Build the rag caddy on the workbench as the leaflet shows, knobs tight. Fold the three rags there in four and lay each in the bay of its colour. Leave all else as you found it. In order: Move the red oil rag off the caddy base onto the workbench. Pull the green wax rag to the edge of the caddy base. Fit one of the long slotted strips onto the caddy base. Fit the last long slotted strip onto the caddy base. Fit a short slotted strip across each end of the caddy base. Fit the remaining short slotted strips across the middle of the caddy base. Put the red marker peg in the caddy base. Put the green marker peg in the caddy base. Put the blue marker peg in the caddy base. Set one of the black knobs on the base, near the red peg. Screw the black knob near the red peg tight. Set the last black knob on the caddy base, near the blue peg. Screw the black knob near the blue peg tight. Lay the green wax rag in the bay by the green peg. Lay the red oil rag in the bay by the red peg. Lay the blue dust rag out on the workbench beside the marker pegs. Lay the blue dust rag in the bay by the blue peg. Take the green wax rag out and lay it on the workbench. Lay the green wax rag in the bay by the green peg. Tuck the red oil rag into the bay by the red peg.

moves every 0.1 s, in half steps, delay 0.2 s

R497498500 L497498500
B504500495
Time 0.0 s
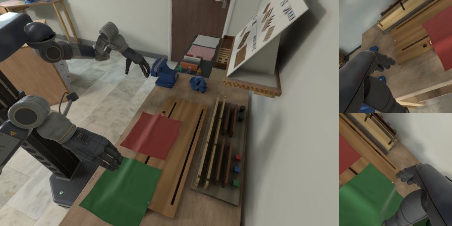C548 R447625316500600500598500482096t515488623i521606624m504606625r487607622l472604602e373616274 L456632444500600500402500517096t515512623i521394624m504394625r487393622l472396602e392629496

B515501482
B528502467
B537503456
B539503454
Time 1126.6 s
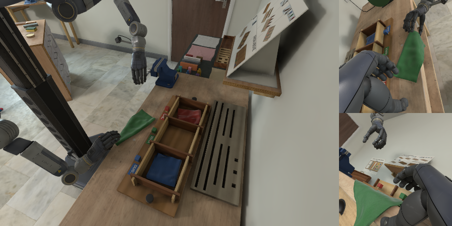C548 R433677367567539564528408527071t515504624i521590625m504590625r487590621l473591609e344628338 L458632437500600500496500600050t515486624i521421625m504420625r488420622l473418609e425545523

hold
hold
hold
hold
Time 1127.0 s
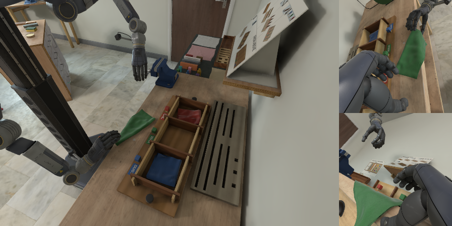C548 R433678367567538564527407526071t515504624i521590625m504590625r487590621l473591609e345628338 L458631439500600500494500600050t515486624i521421625m504420625r488420622l473418609e424544524

L499500501
R496498499
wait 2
Rm500501500
R497500503497498497500t500499500i500501500m500502500r500501500l500502499
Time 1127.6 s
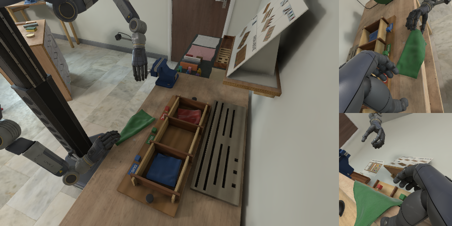C548 R433677367567538564527407526071t515504624i521590625m504590625r487590621l473591609e345628338 L459631439500600500494500600050t515486624i521421625m504420625r488420622l473418609e424544524

R498502506493498496500t500497500i500503500m500503500r500503500l500504499
R498504509490500494500
R498506511487500491500t500497500i500503500m501503500r500503500l499504498
R497506513487500491500t500497500r500503500
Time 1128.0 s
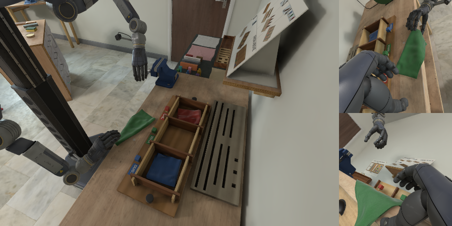C548 R433678368568539563524408531076t515501624i521592625m503592625r487593621l473594607e345628338 L459631439500600500494500600050t515486624i521421625m504420625r488420622l473418609e424544524

R497506513487500491500t500496500i499503500m500504500r500504500l500502499
R498506511485500490500l500502499
R498506511485500490500t500498500i500503500m500503500r501502500l500503499
R498506511488500492500
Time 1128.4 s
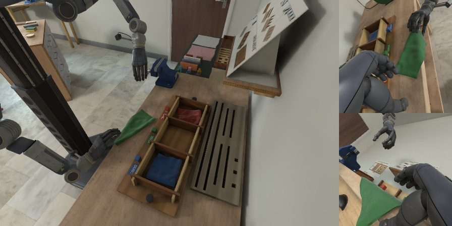C548 R433680370571540558517410541084t515497624i521596625m504596625r487597621l472596606e344628339 L459631439500600500494500600050t515486624i521421625m504420625r488420622l473418609e424544524

R499506513491498495500t500499500i500502500m500502500r500502500
R502506513493498496500
R505506510494500495500t500498500i500501500l500501500
R505506510496500496500r500501500
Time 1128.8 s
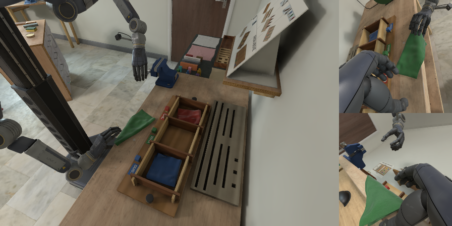C548 R433681373572541556513413547088t515496624i521598625m504598625r488599622l472599605e344629339 L459631439500600500494500600050t515486624i521421625m504420625r488420622l473418609e424544524

R505504512496498496500
R505502512
R503500511499500499500
R503500511
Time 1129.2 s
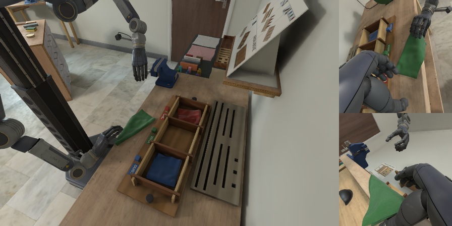C548 R435683375573541555510414550090t514494624i521599625m504599625r487600622l472598606e348629340 L459631439500600500494500600050t515486624i521421625m504420625r488420622l473418609e424544524

R505500512
R505498512
R502496513
R498494511
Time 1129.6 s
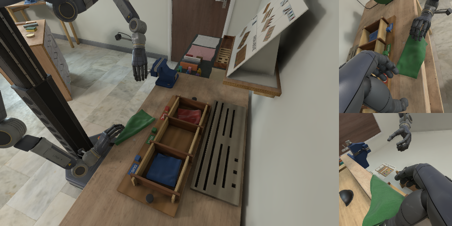C548 R436683378573541555510414550090t514494624i521599625m504599625r487600622l472598606e349629341 L459631439500600500494500600050t515486624i521421625m504420625r488420622l473418609e424544524

R495490509t501501500i500499500r500499500
R495486506
R495484503t500502500m500499500r500497500l500499501
R494484500t499507501i500497500m500498500r500494500l500496502
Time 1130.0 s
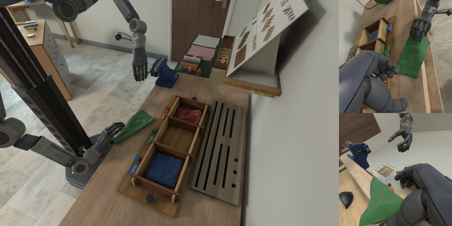C548 R436681380573541555510414550090t516494624i521598625m504599625r487599622l472598606e346629342 L459631439500600500494500600050t515486624i521421625m504420625r488420622l473418609e424544524

R494484498503498500500t499502500i500499500m500499500r500497500l500499501
R496484496506496500500t499506501i500498501m500498501r500496500l500497501
R497484495505494497500t499501500i500499500m500499500r500499500l501500500
R497488497504496498500t499505501i500497500m500498500r500497500l500499501
